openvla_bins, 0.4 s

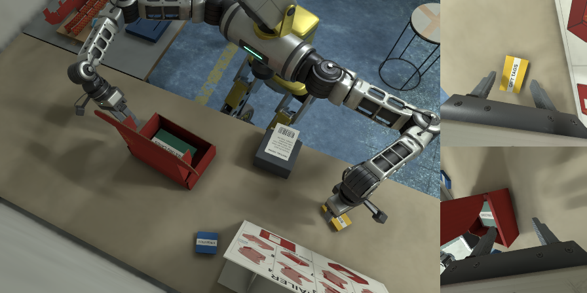R -295 -82 1059, 49 63 60, -69 -15 71, 76. L 348 190 950, 6 51 85, -88 43 -19, 73. Base. Camera 990, -1 -43 -90

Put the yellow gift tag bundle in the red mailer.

128 128 128 128 128 128 176 128 139 149 128 128 128 168 128 128 128
